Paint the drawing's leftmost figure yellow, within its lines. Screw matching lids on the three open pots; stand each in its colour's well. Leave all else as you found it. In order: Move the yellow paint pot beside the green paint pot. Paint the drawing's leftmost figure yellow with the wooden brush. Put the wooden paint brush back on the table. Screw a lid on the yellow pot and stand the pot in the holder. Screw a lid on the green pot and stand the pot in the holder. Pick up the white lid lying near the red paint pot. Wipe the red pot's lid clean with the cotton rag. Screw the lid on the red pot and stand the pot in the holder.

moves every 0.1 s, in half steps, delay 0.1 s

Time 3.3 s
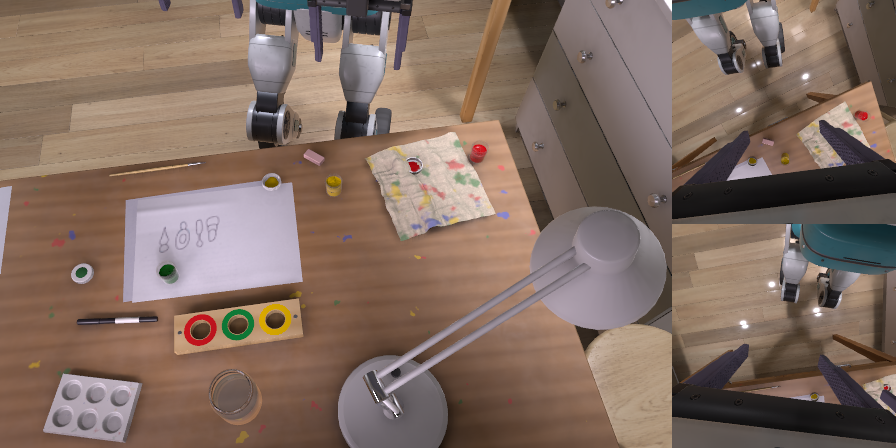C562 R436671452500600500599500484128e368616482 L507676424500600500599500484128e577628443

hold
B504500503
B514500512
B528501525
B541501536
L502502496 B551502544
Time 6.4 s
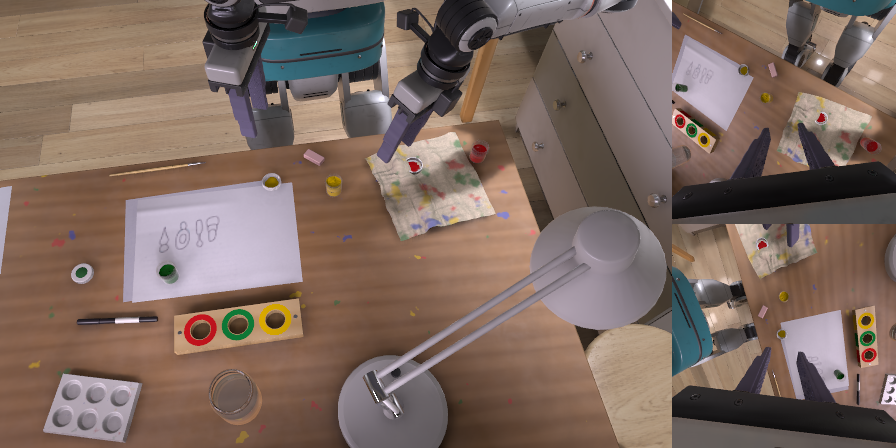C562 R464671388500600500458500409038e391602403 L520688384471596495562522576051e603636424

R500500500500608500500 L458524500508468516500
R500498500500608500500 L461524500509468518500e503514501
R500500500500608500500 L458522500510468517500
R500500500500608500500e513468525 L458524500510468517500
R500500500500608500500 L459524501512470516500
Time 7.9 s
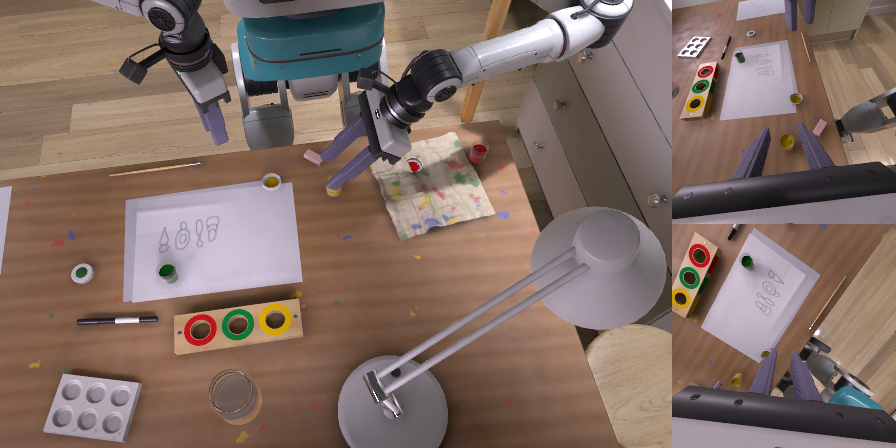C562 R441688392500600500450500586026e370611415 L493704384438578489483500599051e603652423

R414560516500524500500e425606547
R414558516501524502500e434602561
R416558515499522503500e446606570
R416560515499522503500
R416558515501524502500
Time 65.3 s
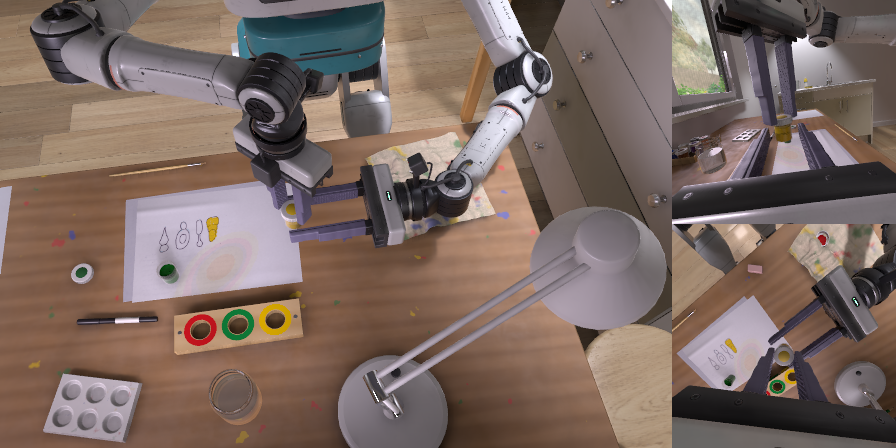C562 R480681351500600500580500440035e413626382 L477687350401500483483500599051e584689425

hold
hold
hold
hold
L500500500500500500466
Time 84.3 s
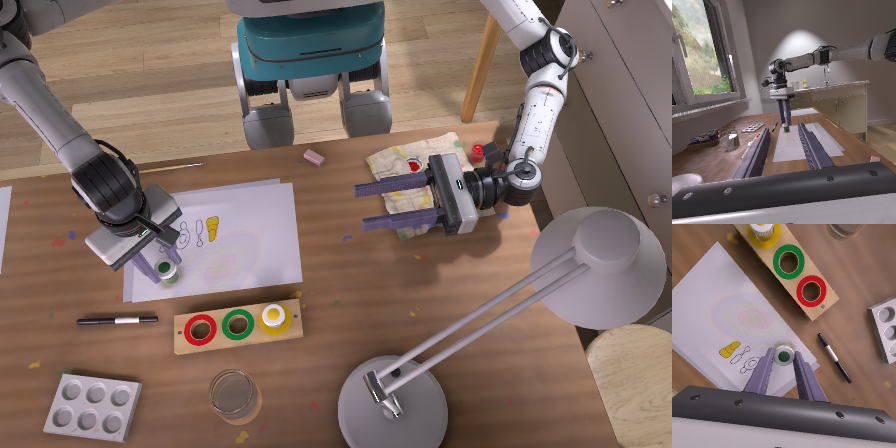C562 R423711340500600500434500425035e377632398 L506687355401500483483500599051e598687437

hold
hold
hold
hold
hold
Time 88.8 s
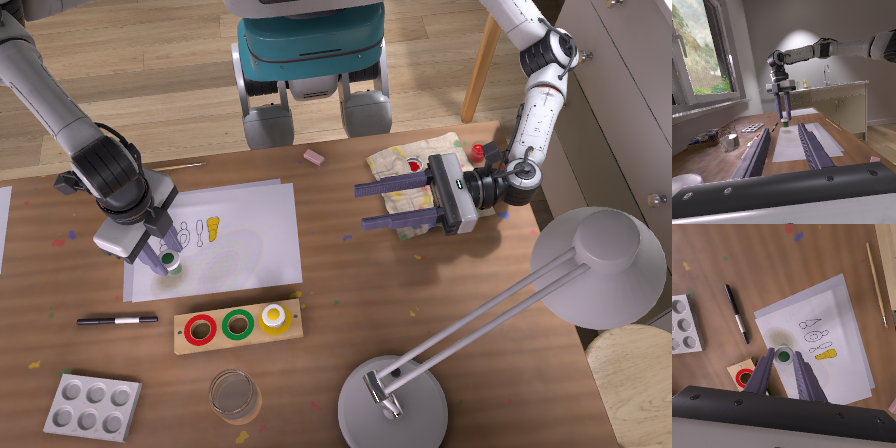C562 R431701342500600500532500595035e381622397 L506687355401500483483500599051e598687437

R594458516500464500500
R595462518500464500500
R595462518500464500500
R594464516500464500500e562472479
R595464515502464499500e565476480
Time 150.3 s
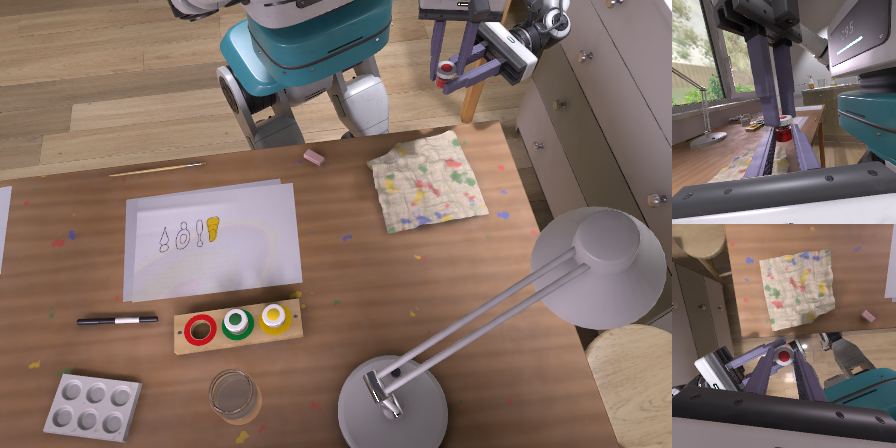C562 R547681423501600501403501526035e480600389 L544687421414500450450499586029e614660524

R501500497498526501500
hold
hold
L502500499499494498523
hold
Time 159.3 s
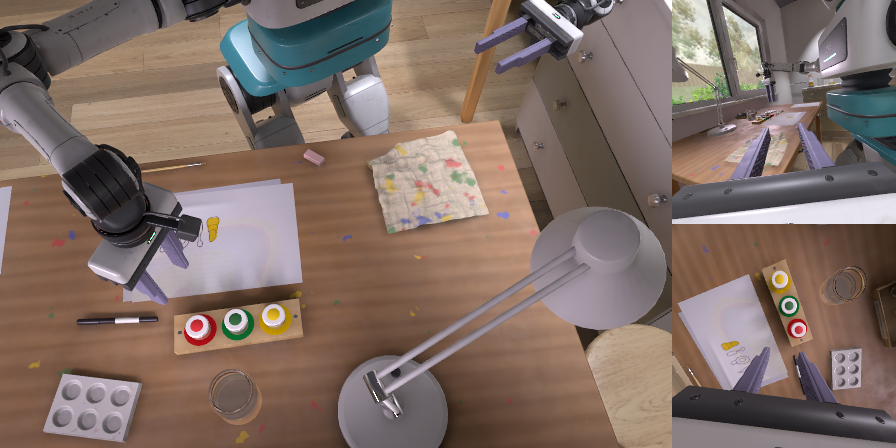C562 R434690325500600500463500407051e385635381 L569687436415500448448500585051e611649534

hold
hold
hold
hold
hold
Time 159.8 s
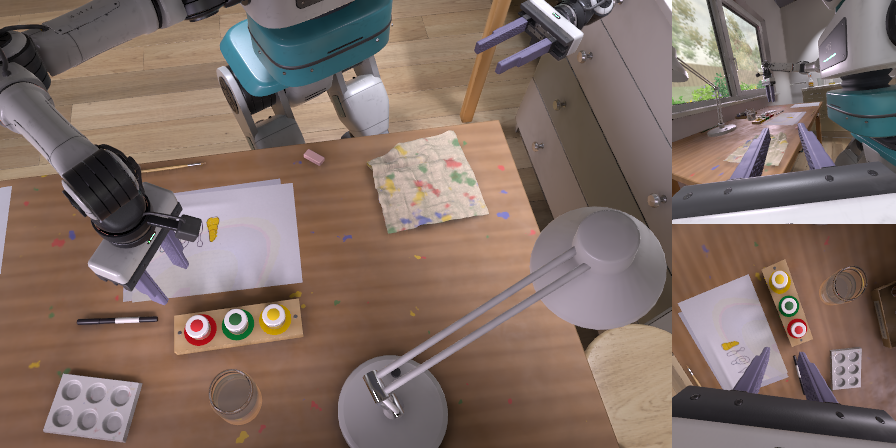C562 R434690325500600500463500407051e385635381 L569687436415500448448500585051e611649534

hold
hold
hold
hold
hold
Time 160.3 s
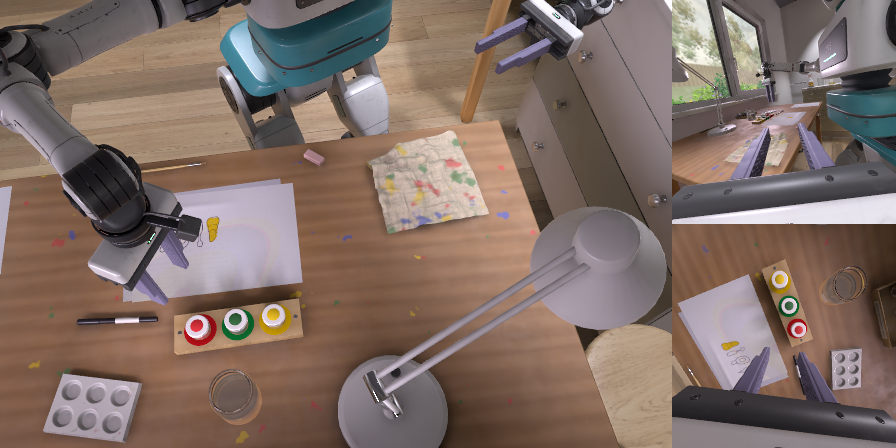C562 R434690325500600500463500407051e385635381 L569687436415500448448500585051e611649534

done
